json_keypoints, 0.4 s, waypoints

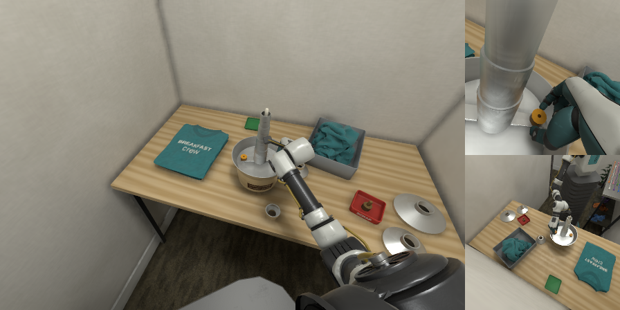R 527 -433 145, 26 10 -96, 75 -65 14, 18, tips 15 24 124, 15 69 125, 6 44 64, -10 41 57, -22 41 52. Base. Head -23 46. Camera 65 -37 751, 64 -27 -72, -39 -92 0
{"arm": {"points": [495.1, -444.9, 260.5, 512.7, -420.2, 142.8, 540.8, -444.9, 147.9], "thumb": [15.2, 23.6, 124.1], "index": [15.0, 69.2, 124.9], "middle": [6.5, 43.6, 63.6], "ring": [-9.7, 40.8, 57.2], "little": [-22.1, 40.8, 51.8]}, "base": [0.0, 0.0, 0.000], "head": [-0.399, 0.799]}

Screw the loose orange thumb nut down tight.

{"arm": {"points": [510.8, -451.9, 264.1, 507.5, -431.6, 144.2, 546.3, -431.4, 149.6], "thumb": [14.7, 22.7, 124.2], "index": [15.1, 69.5, 125.0], "middle": [6.5, 43.6, 69.6], "ring": [-9.7, 40.8, 60.2], "little": [-21.1, 39.8, 56.8]}, "head": [-0.397, 0.799]}
